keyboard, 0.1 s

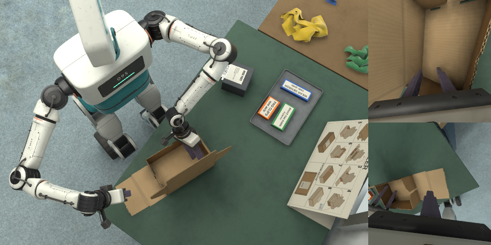R -238 1437 210, 34 91 24, -92 37 -11, 0. L 41 1516 367, 35 83 -42, -63 55 55, 48. Base. Camera 2346, -1 94 33, 100 1 0

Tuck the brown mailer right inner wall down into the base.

R> a8 f7 s5 k3 q4 j3 L> z2
